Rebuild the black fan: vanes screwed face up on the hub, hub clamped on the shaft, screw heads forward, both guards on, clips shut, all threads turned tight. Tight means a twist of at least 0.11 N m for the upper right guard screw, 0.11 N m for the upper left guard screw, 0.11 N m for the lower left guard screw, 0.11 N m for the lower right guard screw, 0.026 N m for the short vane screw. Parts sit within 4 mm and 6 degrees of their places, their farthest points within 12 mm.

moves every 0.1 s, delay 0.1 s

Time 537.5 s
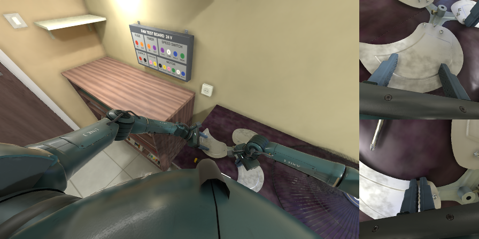C549 R577660311501600502483498599005e618575256 L541659341581558496494500400072e449579312 E511549

R504522490497562502500
R506522489497562502500
R507522488496562502500
R508522487495562501500
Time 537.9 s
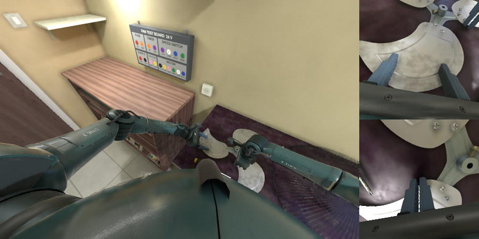C549 R576660312500600504562497579004e616579253 L541659341581558495494500400072e450579312 E511549

R509522485494561501500
R507522486494561501500
R506522485494560501500
R505522485494560501500
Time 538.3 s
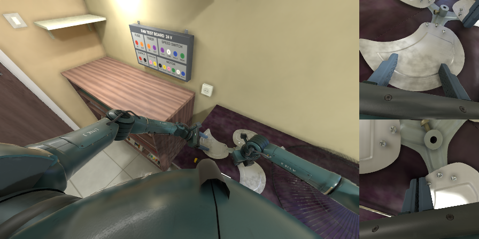C549 R576660312500600505600500505003e615584249 L541659341581558495494500400072e449579312 E511549

R504522485494559502500
R504522486494556502509
R503522486494536501500
R503522486495515500500
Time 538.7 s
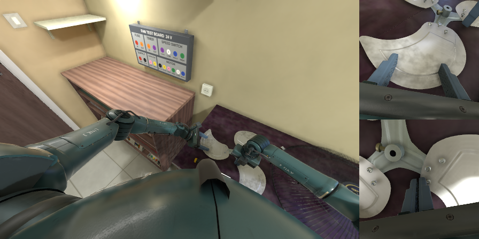C549 R577660312500600505572503430007e612588246 L541659341581558495494500400072e449579312 E511549

hold
R503522485
hold
hold
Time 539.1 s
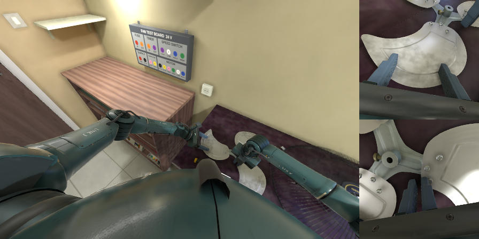C549 R577660312501600505562503422009e612589246 L541659341581558495494500400072e449579312 E511549

R503522485495500501497
hold
hold
hold
R501522488495512501500
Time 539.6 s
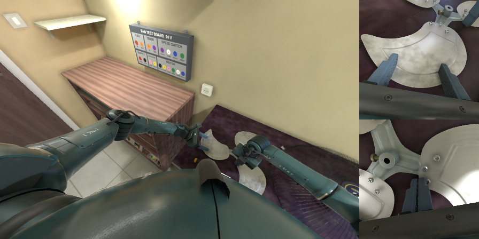C549 R577660312500600504562503422001e612589246 L541659341581558495494500400072e449579312 E511549

R501522488495532501500e494509494
R501522488495548502500
R500522487495554502500
R499522487495555502500
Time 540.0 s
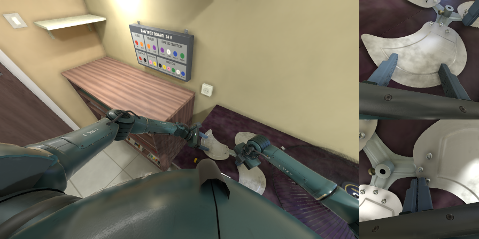C549 R578660312501600504529504404001e611590245 L541659341581558495494500400072e449579312 E511549

R498522488495555502500
R497522488496543502500
R495522488496523502500
hold
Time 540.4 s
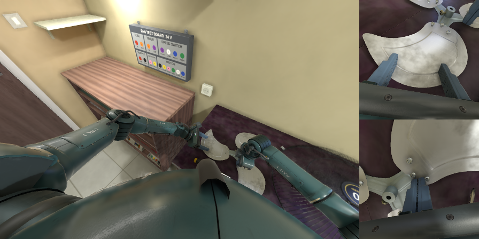C549 R579660312502600503459504409000e607595242 L541659341581558495494500400072e449579312 E511549

hold
R501502502500500500500
hold
hold
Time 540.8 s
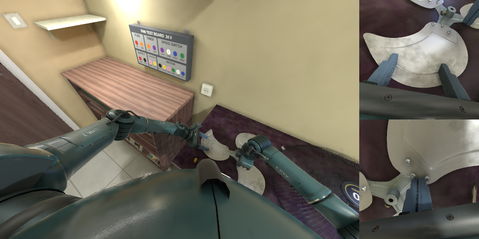C549 R579660311502600503454503411001e606595242 L541658341581558495494500400072e449579312 E511549

hold
hold
R501502501
hold
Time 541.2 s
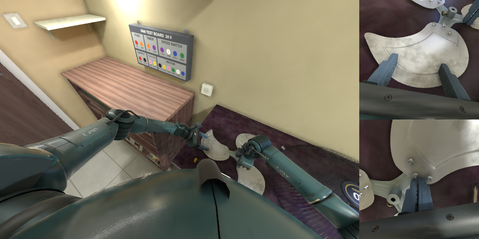C549 R579660311502600503454504411002e606595241 L541658341581558495494500400072e449578312 E511549

hold
R500502502
R500502502500500500509
hold
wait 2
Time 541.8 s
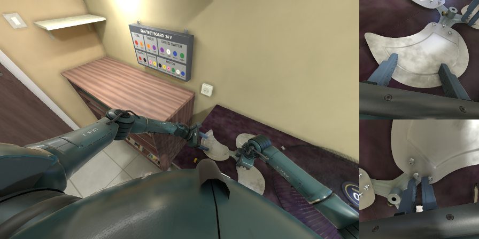C549 R579660311502600504454504411011e606595241 L541658341581558495494500400072e449578312 E511549

hold
hold
R497512495497500501500
R494519489496496502500
R494520488496476502500
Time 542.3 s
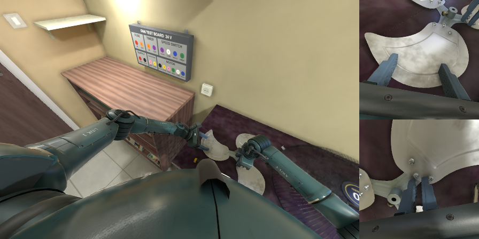C549 R579660312502600503454504411010e606595242 L541659341581558495494500400072e449579312 E511549

R495521489497453501500
R497521489497441500500
R500521489497442500500
R503521490497462500500
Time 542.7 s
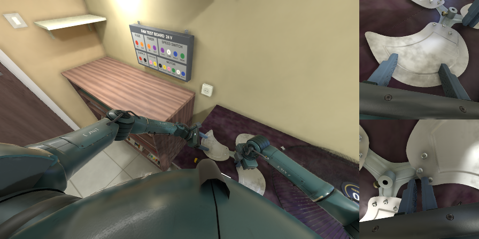C549 R577660311500600503507503400010e609592244 L541659341581558495494500400072e450579312 E511549

hold
hold
hold
R507524492497499499500
R507527492
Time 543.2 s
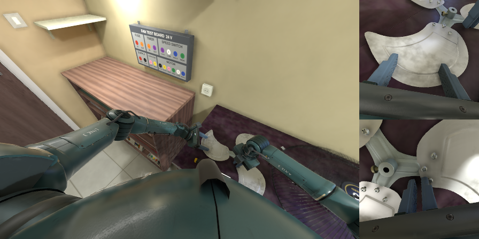C549 R576660311499600503539503408010e611590245 L541659341581558495494500400072e450579313 E511549

hold
hold
R508527491497499499496
hold
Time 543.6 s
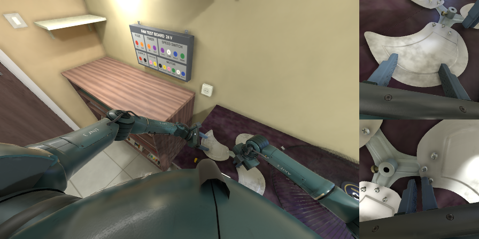C549 R576660311499600502539502408010e611590246 L541659341581558495494500400073e450579313 E511549

R507527492
R506527495
R506527495498503500500
R506527495498521500500
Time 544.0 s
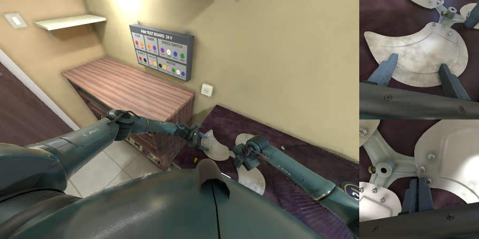C549 R576660311500600502539502408002e611590246 L541659341581558495494500400073e450579313 E511549

R506527495498540500500
R505527494497551501500
R503527493497554501500
R502527493497555501500
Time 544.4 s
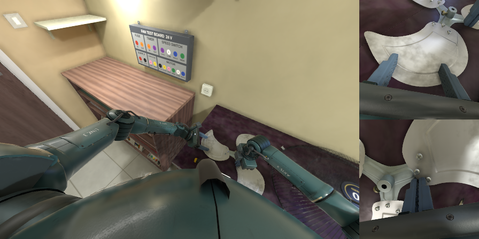C549 R578660311500600502484502401002e609593244 L541659341581558495494500400073e450579313 E511549

R500527492497551502500
R497527491497534502500
hold
R495527491
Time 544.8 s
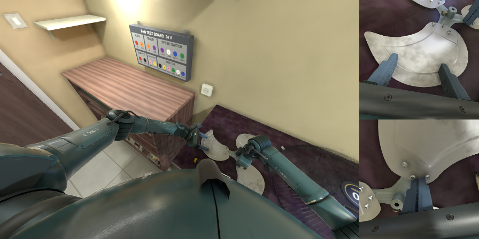C549 R579660311502600502433503426001e605597241 L541659341581558495494500400073e449579313 E511549

hold
R501503502499500500500
hold
hold
